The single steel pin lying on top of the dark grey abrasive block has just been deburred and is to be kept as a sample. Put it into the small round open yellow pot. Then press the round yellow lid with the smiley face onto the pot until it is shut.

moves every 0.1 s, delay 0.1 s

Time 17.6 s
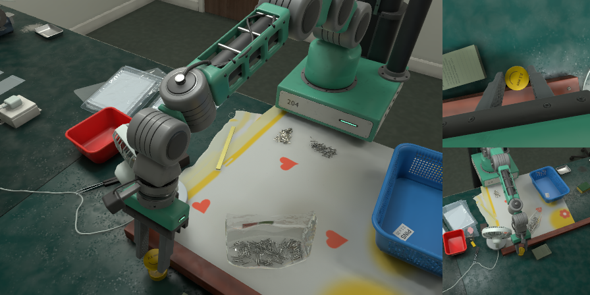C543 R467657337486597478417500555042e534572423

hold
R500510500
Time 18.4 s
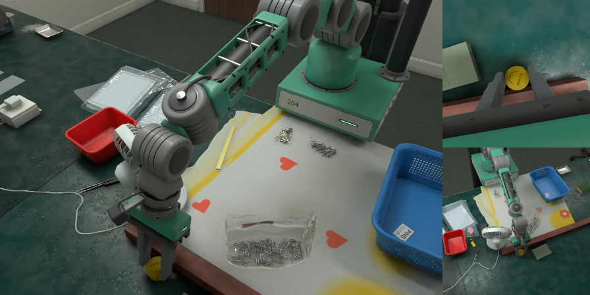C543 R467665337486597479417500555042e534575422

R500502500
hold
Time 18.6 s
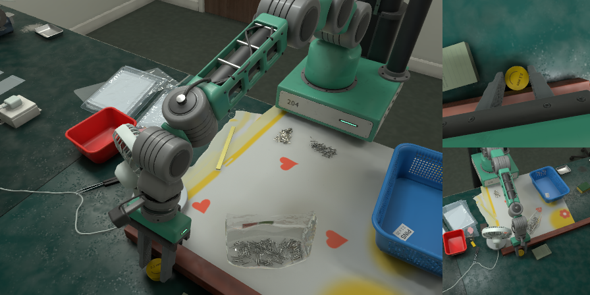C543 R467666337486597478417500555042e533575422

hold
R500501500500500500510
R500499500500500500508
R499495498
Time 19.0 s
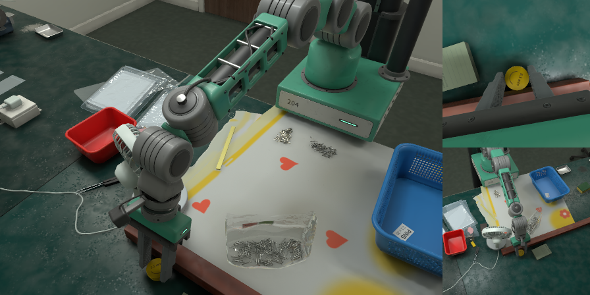C543 R467666337485597478417500555042e533575422

R498490497500500500490
R498491497500500500490
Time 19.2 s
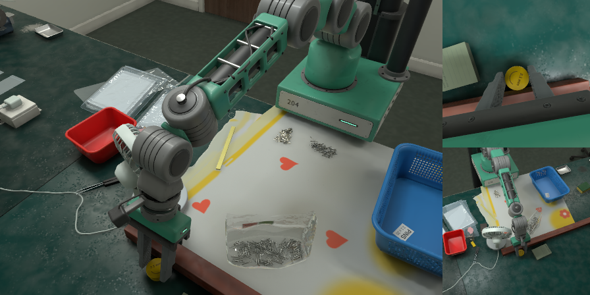C543 R467665337486597478417500555042e533575422

R499497499500500500490
R500506500
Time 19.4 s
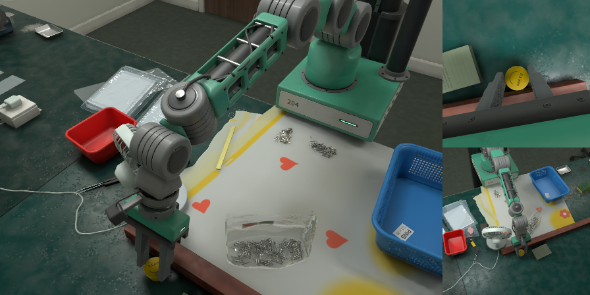C543 R467663336485597478417500555042e533576421

R500511500
R500515500
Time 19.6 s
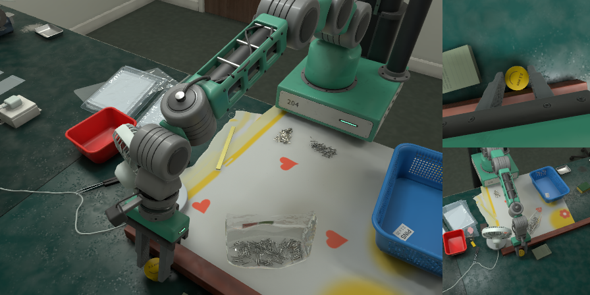C543 R467665336486597478417500555042e533576421

R500516500
R501519501
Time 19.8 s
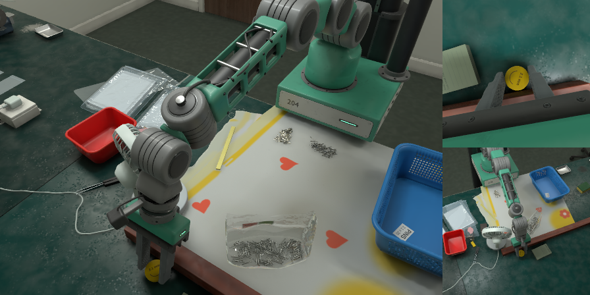C543 R467666336485596478417500555042e533577421

R501523501501500499500
R501524502
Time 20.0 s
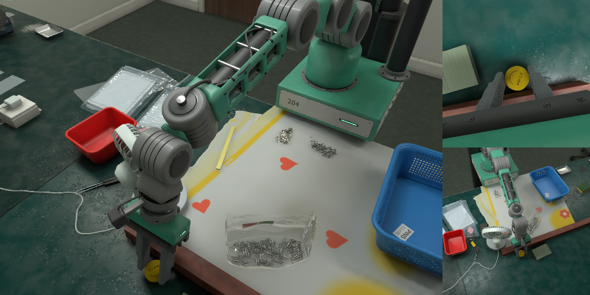C543 R467666336485596477417500555042e533577421

hold
hold
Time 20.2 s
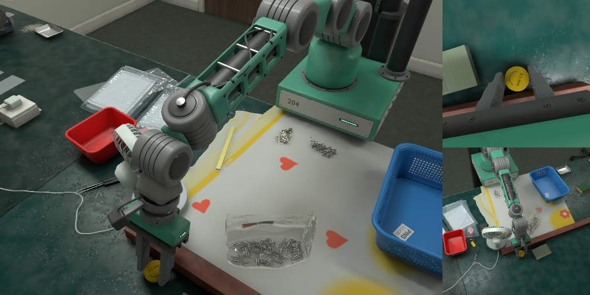C543 R466667336485596477417500555043e533578421

hold
R502509502
R502497501502500499528
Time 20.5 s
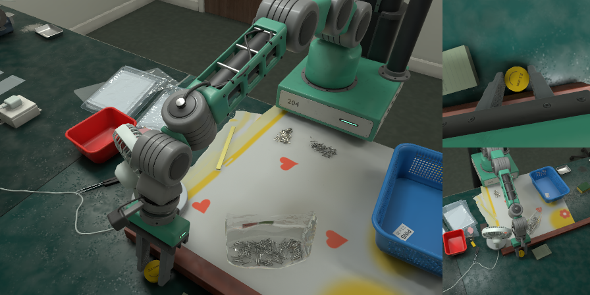C543 R466667336485596477417500555043e533578421

R504478497
R506457493
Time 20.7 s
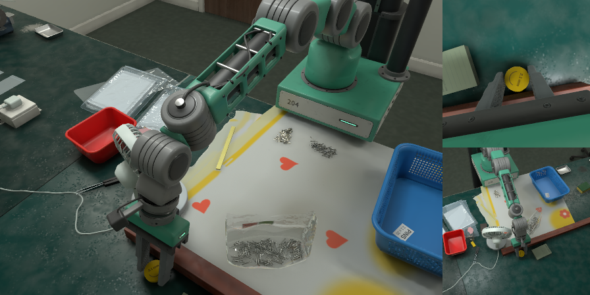C543 R466667336485596478417500555042e533578421

R508444488
R510448487
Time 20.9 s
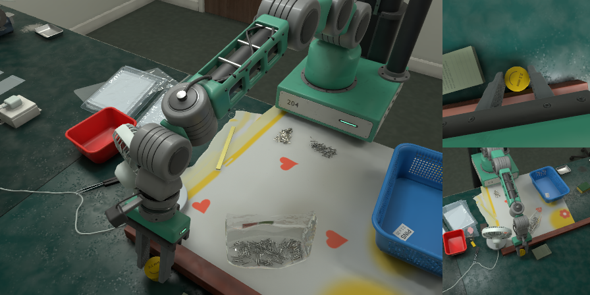C543 R467660334485597478417500555042e534575421

R510461488
R508473492
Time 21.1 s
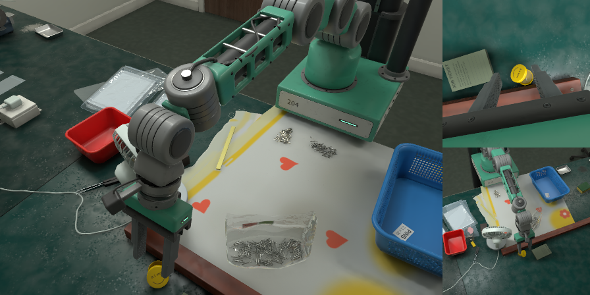C543 R469649332485597478417500555060e535573420

R504486496
hold
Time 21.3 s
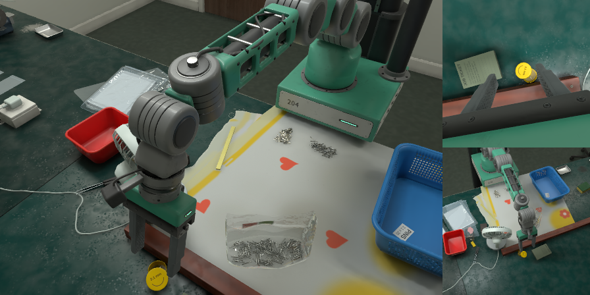C543 R471644330485597479417500555070e536573420

hold
hold
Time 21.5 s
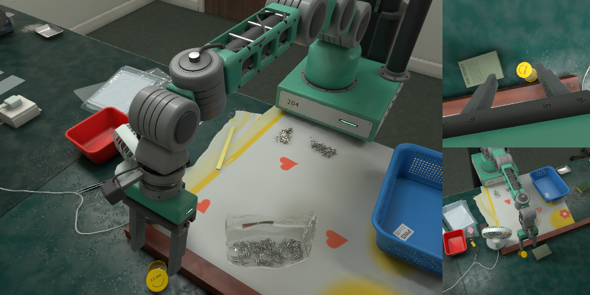C543 R471642330485597479417500555070e536573419

hold
R498511501502495501482
R496523502504489503500
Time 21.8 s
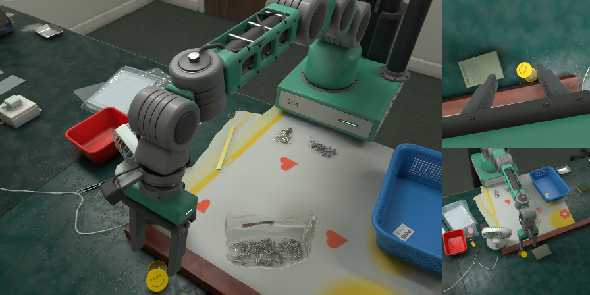C543 R471642330485597479417500555070e536573419

R494537502507481505500
R494541502508475508500
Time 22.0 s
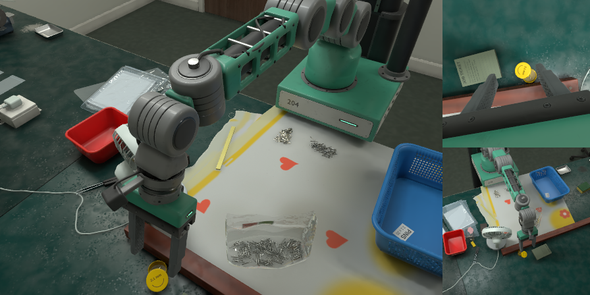C543 R471644330486597480415498552070e536576418

R494539502507477508500
R496529502505484506500
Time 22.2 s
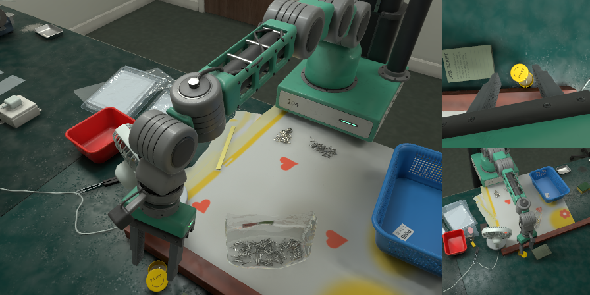C543 R470651331485597482409493540059e536580417

R497515502
hold
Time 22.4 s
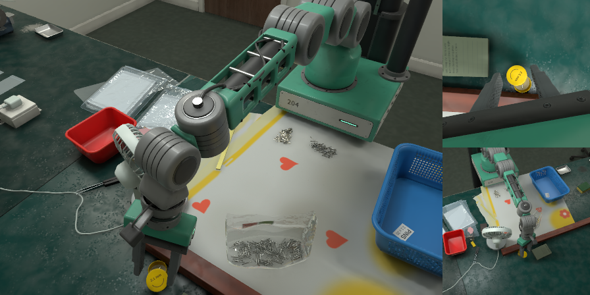C543 R469660331482597484404486523052e536583416

R499501500500500501500
hold
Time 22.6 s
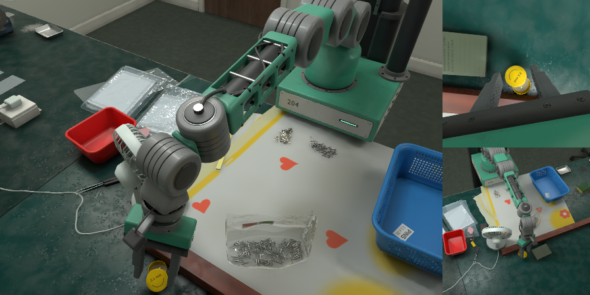C543 R468661331481597485403485521052e536583416

hold
hold
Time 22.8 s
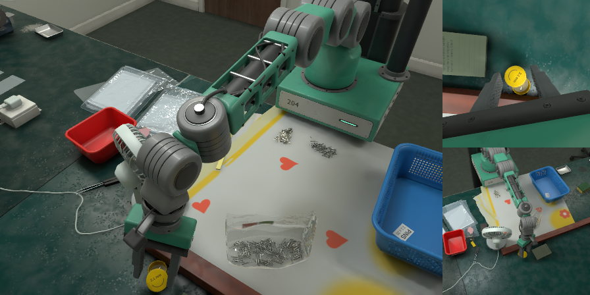C543 R468662331481597485403484521052e536583415

R501505500
R501511500499500499500
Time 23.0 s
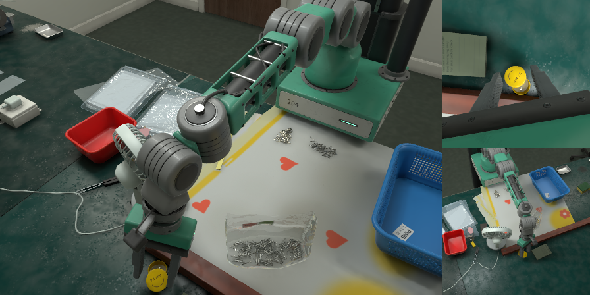C543 R468662331481597485404484521052e536583415

R501514500
R499512500
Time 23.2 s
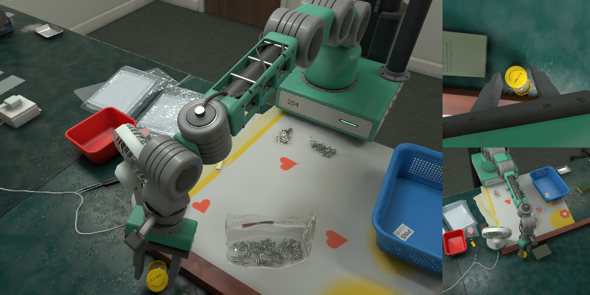C543 R468663331481597485404484521052e536583415

R499508500
R500507500
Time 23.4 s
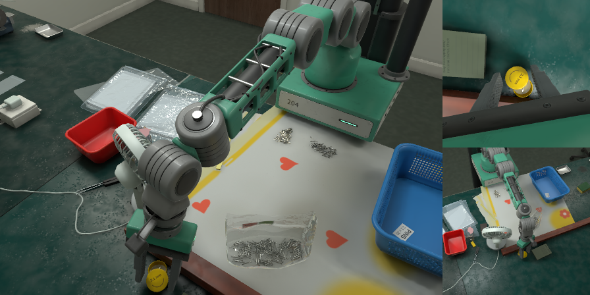C543 R468666331482597484403485521052e536584416

hold
hold
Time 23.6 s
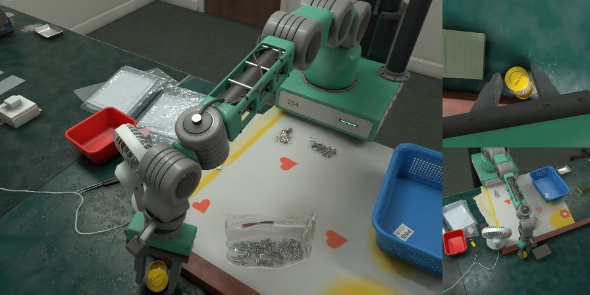C543 R468667331482597484403485521052e535585415

hold
R500500500500500500497
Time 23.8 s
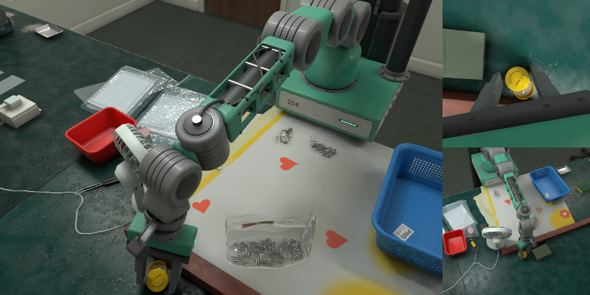C543 R468668331482597484403485521052e536585415

hold
hold
hold
